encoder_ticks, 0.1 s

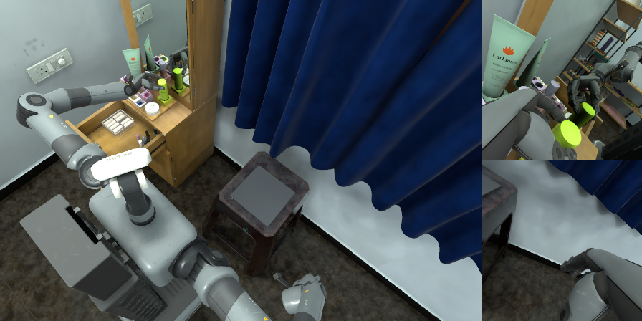R joints 38 127 -84 125 -139 12 -106, 338 -469 132, 0 0 -100, 97 -25 0, 96, tips 17 -13 122, 29 106 123, 6 107 125, -18 107 121. L joints -65 96 38 106 134 4 47, 524 547 276, 72 -58 -37, -57 -81 16, 19, tips 17 -22 124, 26 -70 125, 6 -45 64, -14 -43 57. Torso joints 413. Base. Camera -47 -330 1365, 43 28 -86, 68 -72 11
2480,3490,1098,3468,470,2190,843,96,17,-13,122,29,106,123,6,107,125,-18,107,121,1306,3140,2485,3251,3575,2092,2586,19,17,-22,124,26,-70,125,6,-45,64,-14,-43,57,413,0,0,2048

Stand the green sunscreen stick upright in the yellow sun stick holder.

2480,3490,1098,3468,470,2190,844,96,17,-13,122,29,106,124,6,107,125,-18,107,121,1345,3135,2443,3249,3562,2095,2589,4,19,-41,119,25,-52,120,6,-45,64,-13,-43,57,413,0,0,2048
